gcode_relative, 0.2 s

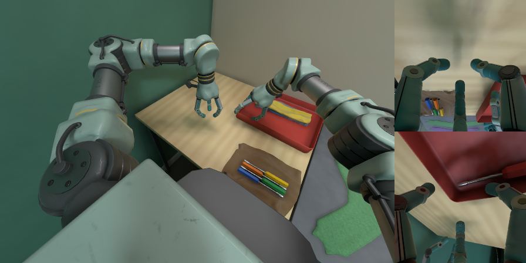R 597 179 62, -3 42 -91, -87 -46 -19, 90, tips 0 -53 147, 46 26 147, -46 27 147. L 453 289 85, 5 -13 -99, 82 57 -4, 39, tips 0 28 147, 24 -14 147, -24 -14 146. Base. Camera 85 52 481, 49 41 -77, 64 -77 0

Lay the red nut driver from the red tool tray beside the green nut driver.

T1 G91 G1 X-0.6 Y-1.1 Z-4.5 A0.8 B-0.2 C0.4 S90.1
T2 G91 G1 X0.0 Y0.0 Z0.0 A0.0 B0.0 C0.0 S39.4
